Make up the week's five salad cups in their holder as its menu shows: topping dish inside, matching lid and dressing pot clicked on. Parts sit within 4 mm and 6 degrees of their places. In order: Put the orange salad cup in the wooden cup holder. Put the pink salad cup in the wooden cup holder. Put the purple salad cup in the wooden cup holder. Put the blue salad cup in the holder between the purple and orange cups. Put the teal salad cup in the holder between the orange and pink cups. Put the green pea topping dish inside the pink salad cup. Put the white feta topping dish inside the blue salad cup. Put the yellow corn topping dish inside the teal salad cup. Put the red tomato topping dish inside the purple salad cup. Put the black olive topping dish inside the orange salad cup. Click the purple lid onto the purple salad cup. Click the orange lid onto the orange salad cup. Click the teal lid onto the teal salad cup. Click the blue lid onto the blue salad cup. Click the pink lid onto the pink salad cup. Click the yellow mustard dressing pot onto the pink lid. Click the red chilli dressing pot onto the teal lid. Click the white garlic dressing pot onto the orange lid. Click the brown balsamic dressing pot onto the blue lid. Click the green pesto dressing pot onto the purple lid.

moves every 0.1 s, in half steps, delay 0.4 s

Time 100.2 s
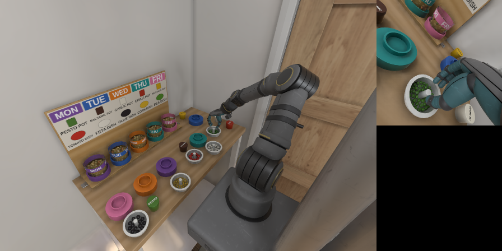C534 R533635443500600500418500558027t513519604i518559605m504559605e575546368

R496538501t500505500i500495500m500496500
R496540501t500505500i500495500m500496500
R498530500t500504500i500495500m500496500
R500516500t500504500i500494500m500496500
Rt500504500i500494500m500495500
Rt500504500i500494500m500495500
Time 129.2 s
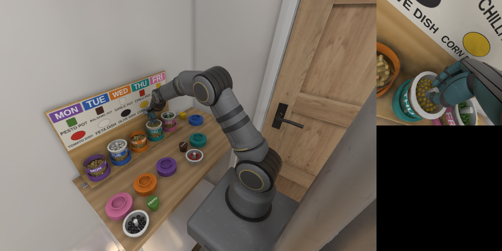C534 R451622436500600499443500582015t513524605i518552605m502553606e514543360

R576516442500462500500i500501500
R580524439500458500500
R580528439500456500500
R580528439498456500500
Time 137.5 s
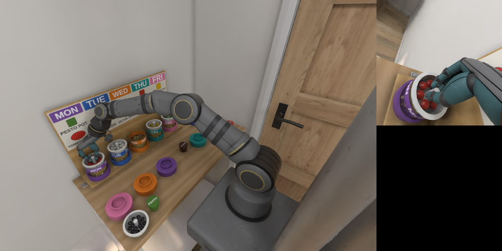C534 R400622373500600500406500466010t513526605i518548605m503550606e497562363

R567512436500482500500i500501500
R580522424500476500500
R585524419500472500500
R585526418500472500500
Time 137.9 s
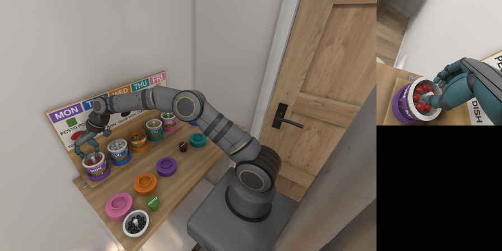C534 R402617371500600500407500464027t513519605i518558605m503560606e499559362

R583528417499472498500
R583528417499472498500
R583528419499470498500
R585528419500470500500
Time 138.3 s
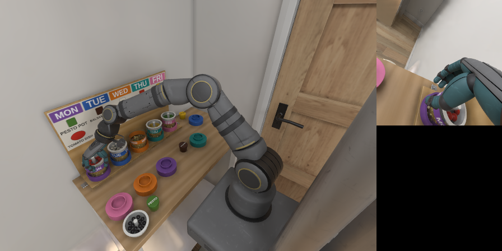C534 R416620357499600500413500451028t513519605i518559605m503560606e509548362

R585528418500472500500
R583528419500472500500
R581528421499472498500
R577530426499474498500
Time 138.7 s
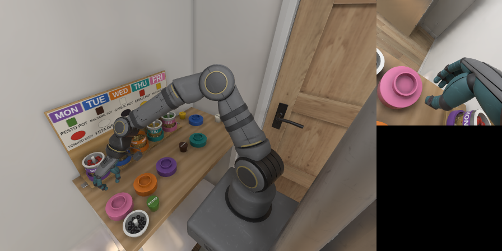C534 R431625342500600500423500437028t513519605i518559605m503560606e517541361

R564528439498478500500
R546526455500482500500
R524516475
R511508490
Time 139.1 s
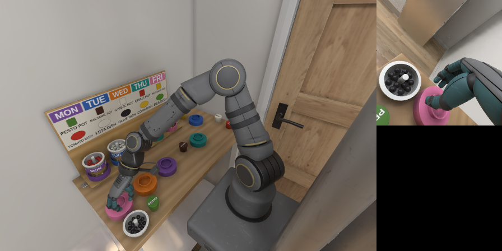C534 R446631327500600501435500424028t513519605i518559605m503560606e523538360

hold
hold
hold
R500510502t500506500i500496501m501494500
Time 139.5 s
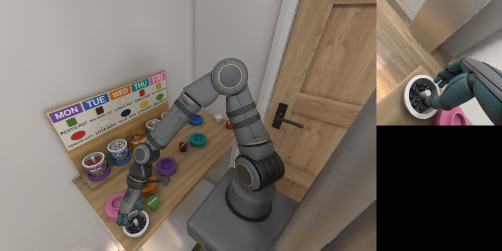C534 R453635320500600501442500418028t513519605i518559605m503560606e524538360

R499530504
R499540504i500495500m500494499
R499534504t500505500i500493500m500494500
R500520502t500505500i500493500m500494500
Rt500505500i500494500m500495500
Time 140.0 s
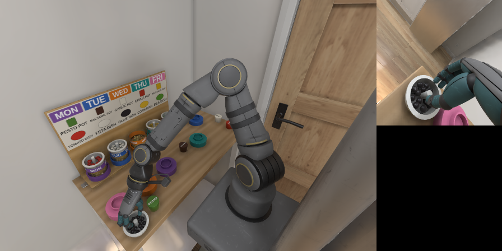C534 R453636320500600500443500418023t513521605i518558606m503557606e523538361

Rt500505500i500493500m500494500
Rt500500499i500493500m500499500
Rt500503499i500496499m500498499
Rt501509497i499494497m500497498
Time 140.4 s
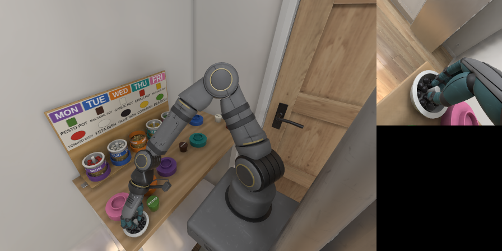C534 R453642320500600500443500418010t513527605i518550606m504550606e520542364

Rt501512497i499494497
Ri499496497
hold
hold
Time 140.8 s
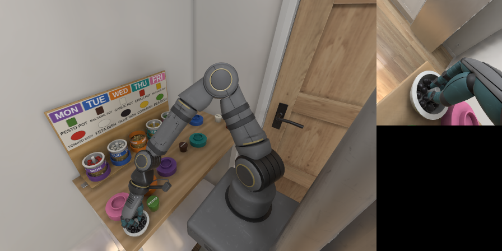C534 R453642320500600501443500418006t512527605i518545606m503548606e519542364

hold
hold
R501488502
R501464502
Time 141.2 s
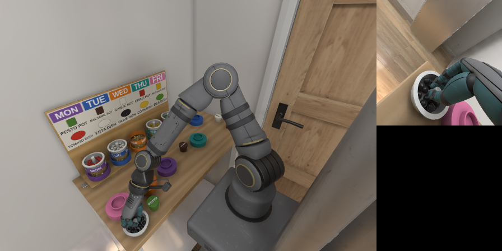C534 R453642320500600501443500418005t512530605i517545605m503548606e519542364

R500436510500506500500
R496410524498512500500
R490408549498518500500
R486420577500520500500t501510497i500494498m501495498
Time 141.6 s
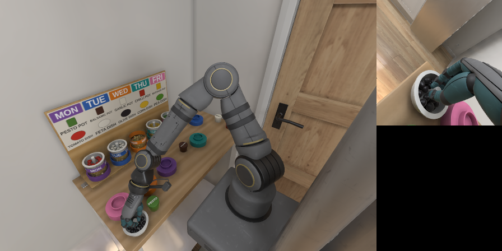C534 R453641320500600500443500418005t512530604i517545605m503549606e520542364

R480442600500520500500t501512496i500493497
R479464614500520500500t502513495i499492496m501494497
R477478622498520500500i499492497m500494497
R477484624500520500500
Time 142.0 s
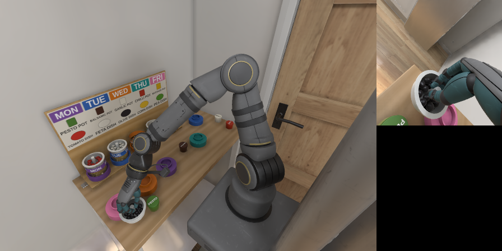C534 R452626325500600500436500423004t512530604i517545605m503549606e529535358

R477486624500520500500t501508497i500495498m500495498
R477488624500520500500i499494498
R477488622500520500500t501510497
R477488624500520500500t501512496i499493497m501494497
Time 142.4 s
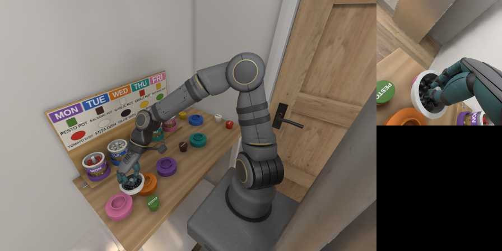C534 R448619346500600500427500431004t513530604i518545605m503549606e533534358

R477488622502522499500t501513496
R475488622502522500500
R475486622500520500500
R477486622500520500500
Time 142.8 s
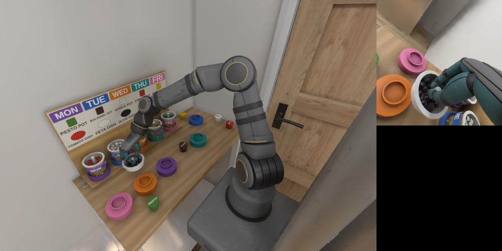C534 R444617368500600499419499441004t513530604i517545605m503548606e532538365

R477490622500520500500
R478494618502520500500
R479502604502518500500
R485514581502516500500
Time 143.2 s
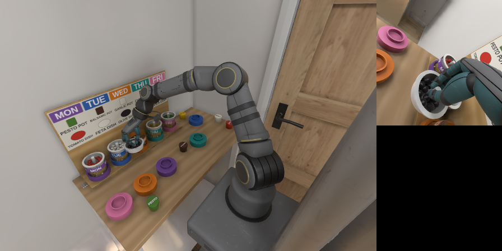C534 R439615390500600499412500452004t513530604i518545605m504549606e528543372

R490516551
hold
R498502508t501510497i499494498m500495498
Rt501508497i500495498
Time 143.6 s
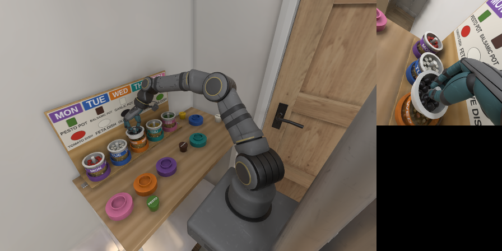C534 R435614410500600499407500463004t513530604i518545605m504549606e522553378

hold
hold
R502504499501502502500
R505508497503502505500
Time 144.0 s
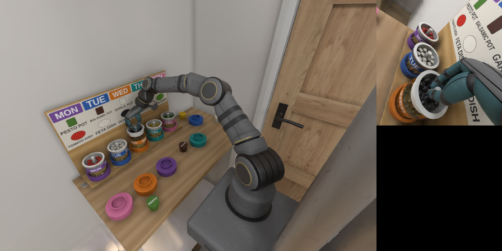C534 R434616415500600500406500465004t513530604i517545605m503549606e520557381

R502520499
R502530500503500503500
R500536500
R500532500
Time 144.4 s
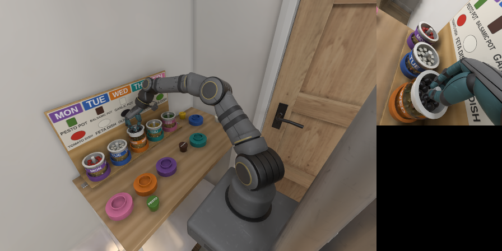C534 R434617415499600500406500466004t513530604i518545605m503549606e520557381

R500520500
hold
hold
Rt501507498i499496498m500496498
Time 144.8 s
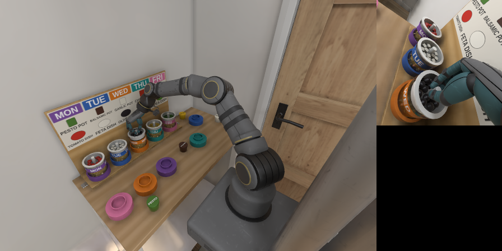C534 R435622415498600502406499466004t513530604i518545605m503549606e521557381

R502500500t500502500i500499500m500499500
R502498500t500499500i500501500m500501500
Rt500499500i500501500m500501500
R500496500t500498500i500502500m500502500
R500490500t500498500i500502500m500503500
R500482500t500494500i500508500m500507500
R500466500t500489500i500514500m500511500
